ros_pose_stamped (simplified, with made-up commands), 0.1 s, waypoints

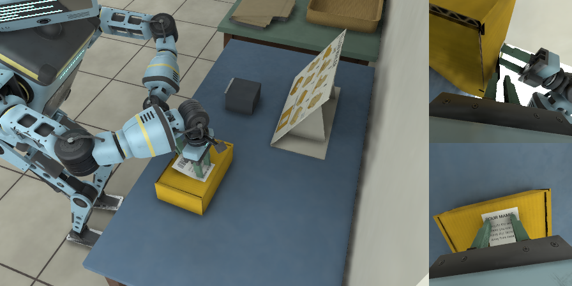R 675 -208 873, 11 -2 -99, -19 -98 0, 42. L 596 -167 883, 65 -75 -11, 14 -3 99, 14. Base. Camera 874 -904 1755, -16 67 -73, 97 22 -1
right_pose: {position: {x: 0.6748, y: -0.2080, z: 0.8729}, orientation: {x: 0.994, y: -0.098, z: 0.055, w: 0.004}}
right_gripper: {position: 0.0422}
left_pose: {position: {x: 0.5956, y: -0.1666, z: 0.8829}, orientation: {x: 0.686, y: 0.293, z: 0.207, w: 0.633}}
left_gripper: {position: 0.0143}
base: {forward: 0.0000, left: 0.0000, turn_left: 0.000}

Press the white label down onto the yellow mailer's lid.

right_pose: {position: {x: 0.6748, y: -0.2080, z: 0.8689}, orientation: {x: 0.994, y: -0.095, z: 0.058, w: 0.003}}
right_gripper: {position: 0.0430}
left_pose: {position: {x: 0.5714, y: -0.1353, z: 0.8867}, orientation: {x: 0.684, y: 0.298, z: 0.212, w: 0.632}}
base: {forward: -0.0001, left: -0.0001, turn_left: 0.000}
